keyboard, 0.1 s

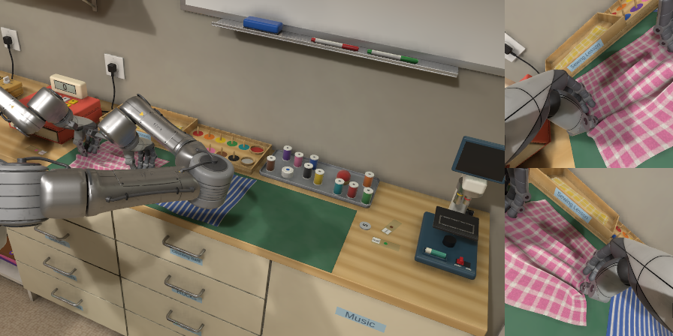R -293 830 1172, -1 100 -2, 36 3 93, 14, tips 17 40 133, 24 73 135, 7 68 135, -11 70 132. L -471 831 1261, -1 100 -3, -47 -3 -88, 16, tips 16 -38 134, 25 -71 135, 6 -69 135, -11 -69 132. Base. Camera 851, 4 56 83, 100 -7 0

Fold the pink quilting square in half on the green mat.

R> r1 z22 thumb -1 -7 0 middle 0 4 1 L> r1 z14 middle 0 -1 1
